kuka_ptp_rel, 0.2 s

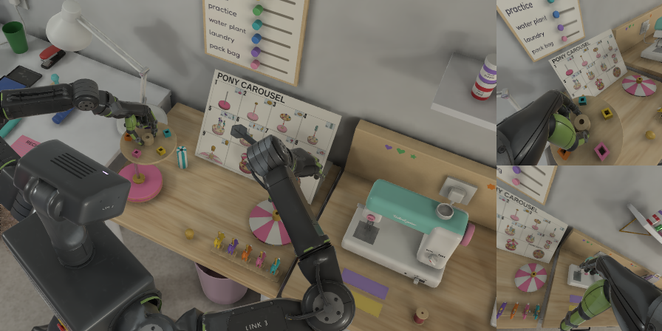R joints 109 38 -75 106 -103 98 -115, 484 -129 361, 0 0 -100, 100 0 0, 96, tips 15 -12 123, 21 106 124, 4 106 125, -13 107 122, -28 104 102. L joints 52 98 -49 127 89 -49 44, 396 326 203, 1 -36 -93, -100 -5 1, 16, tips 15 -26 124, 16 -68 125, 7 -45 63, -10 -42 56, -22 -42 51. Torso joints 356. Base. Camera -104 -564 1329, 45 43 -78, 72 -69 3

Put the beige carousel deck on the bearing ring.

R: PTP_REL {A1 -0.06, A2 -0.04, A3 -0.05, A4 -0.15, A5 -0.05, A6 -0.07, A7 -0.10}
L: PTP_REL {A1 2.10, A2 6.37, A3 -5.56, A4 -1.75, A5 8.60, A6 3.92, A7 -10.48}
L: GRIP(0.5)
